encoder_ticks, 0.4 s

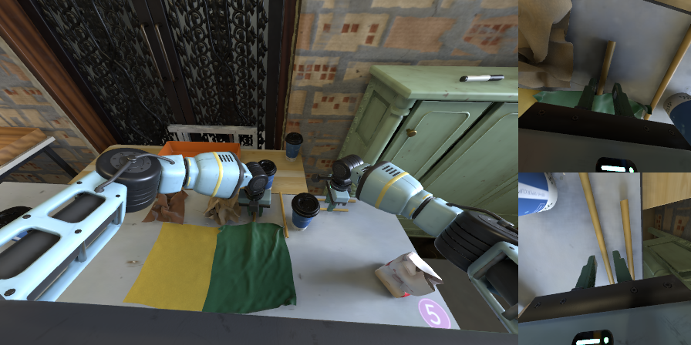R joints 81 31 -74 64 68 -81 -58, 580 -258 38, -1 0 -100, 100 0 -1, 30. L joints 101 7 -115 66 93 -62 60, 530 39 33, 0 0 -100, -2 -100 0, 30. Torso joints 459. Base. Head 3 45. Camera 162 4 628, 71 4 -71, 5 -100 0
2971,2395,1210,2781,2821,1130,1392,30,3197,2124,735,2804,3101,1339,2732,30,459,0,0,2048,2083,2561

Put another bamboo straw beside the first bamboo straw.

2950,2373,1206,2736,2809,1164,1374,30,3174,2107,711,2770,3106,1367,2720,30,460,0,0,2048,2083,2561
